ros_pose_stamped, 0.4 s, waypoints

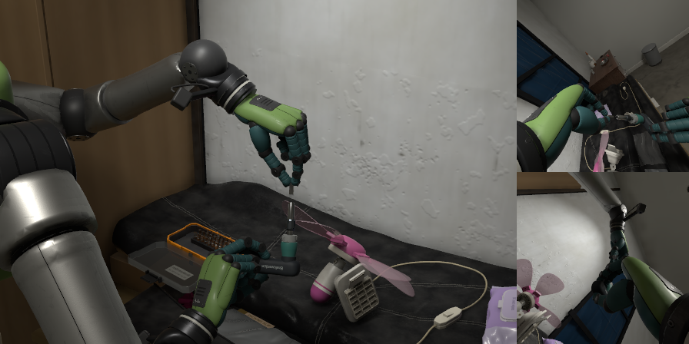R 421 -194 959, 99 -5 -13, 14 32 94, 19, tips 17 29 124, 23 63 126, 6 62 125, -10 41 57, -20 38 53. L 488 -191 1086, 13 -26 -96, -31 91 -29, 0, tips 15 -40 124, 16 -55 125, 6 -44 67, -9 -40 60, -20 -38 54. Camera -257 -984 1590, 59 69 -41, 75 -66 -1
right_pose: {position: {x: 0.4210, y: -0.1940, z: 0.9592}, orientation: {x: 0.451, y: 0.602, z: 0.367, w: 0.548}}
right_gripper: {position: 0.0187}
right_thumb: {thumb_x: 0.0174, thumb_y: 0.0286, thumb_z: 0.1240}
right_index: {index_x: 0.0235, index_y: 0.0630, index_z: 0.1257}
right_middle: {middle_x: 0.0058, middle_y: 0.0616, middle_z: 0.1253}
right_ring: {ring_x: -0.0101, ring_y: 0.0413, ring_z: 0.0573}
right_little: {little_x: -0.0203, little_y: 0.0383, little_z: 0.0533}
left_pose: {position: {x: 0.4875, y: -0.1912, z: 1.0856}, orientation: {x: -0.165, y: 0.975, z: -0.141, w: 0.041}}
left_gripper: {position: 0.0000}
left_thumb: {thumb_x: 0.0150, thumb_y: -0.0396, thumb_z: 0.1239}
left_index: {index_x: 0.0163, index_y: -0.0548, index_z: 0.1246}
left_middle: {middle_x: 0.0064, middle_y: -0.0436, middle_z: 0.0674}
left_ring: {ring_x: -0.0093, ring_y: -0.0402, ring_z: 0.0596}
left_little: {little_x: -0.0203, little_y: -0.0383, little_z: 0.0541}

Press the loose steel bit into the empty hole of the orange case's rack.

right_pose: {position: {x: 0.4209, y: -0.1940, z: 0.9598}, orientation: {x: 0.451, y: 0.601, z: 0.367, w: 0.548}}
right_gripper: {position: 0.0034}
right_thumb: {thumb_x: 0.0185, thumb_y: 0.0546, thumb_z: 0.1144}
right_index: {index_x: 0.0216, index_y: 0.0493, index_z: 0.1212}
right_middle: {middle_x: 0.0054, middle_y: 0.0499, middle_z: 0.1199}
right_ring: {ring_x: -0.0104, ring_y: 0.0416, ring_z: 0.0565}
right_little: {little_x: -0.0194, little_y: 0.0383, little_z: 0.0538}
left_pose: {position: {x: 0.4899, y: -0.1902, z: 1.0898}, orientation: {x: -0.166, y: 0.975, z: -0.141, w: 0.040}}
left_thumb: {thumb_x: 0.0153, thumb_y: -0.0438, thumb_z: 0.1227}
left_index: {index_x: 0.0171, index_y: -0.0509, index_z: 0.1228}
left_middle: {middle_x: 0.0063, middle_y: -0.0436, middle_z: 0.0673}
left_ring: {ring_x: -0.0095, ring_y: -0.0404, ring_z: 0.0595}
left_little: {little_x: -0.0198, little_y: -0.0384, little_z: 0.0539}
